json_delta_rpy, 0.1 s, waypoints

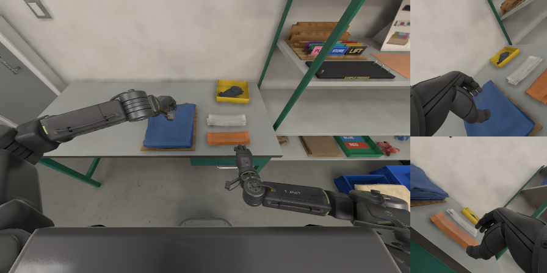R 413 -142 266, 58 1 -82, 82 1 58, 38, tips 13 14 104, 18 65 105, 3 65 105, -10 65 102, -23 67 92. L 522 134 425, 19 -12 -97, -97 14 -21, 38, tips 13 -14 104, 18 -64 105, 3 -65 105, -11 -65 102, -23 -67 92. Base. Head 0 54. Camera 121 2 824, 58 0 -81, 0 -100 0

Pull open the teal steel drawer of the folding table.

{"right": {"position": {"x": 2.4, "y": -1.3, "z": -1.1}, "rotation": {"roll": 0.1, "pitch": 0.1, "yaw": 0.0}, "grip": 0.48, "thumb": {"thumb_x": -0.2, "thumb_y": -0.9, "thumb_z": 0.3}, "index": {"index_x": 0.3, "index_y": 0.6, "index_z": -0.5}, "middle": {"middle_x": 0.0, "middle_y": 0.7, "middle_z": -0.4}, "little": {"little_x": -0.1, "little_y": 0.1, "little_z": 0.0}}, "left": {"position": {"x": 2.8, "y": -1.0, "z": -1.2}, "rotation": {"roll": 0.1, "pitch": 0.1, "yaw": 0.0}, "thumb": {"thumb_x": 0.1, "thumb_y": 0.2, "thumb_z": 0.0}, "index": {"index_x": 0.0, "index_y": 0.9, "index_z": 0.0}, "middle": {"middle_x": 0.2, "middle_y": 0.3, "middle_z": 0.0}, "ring": {"ring_x": -0.1, "ring_y": -0.2, "ring_z": 0.0}, "little": {"little_x": 0.1, "little_y": 0.4, "little_z": -0.1}}, "base": {"forward": -29.0, "left": 11.1, "turn_left": 0.0}, "head": {"pan": 0.6, "tilt": -0.3}}
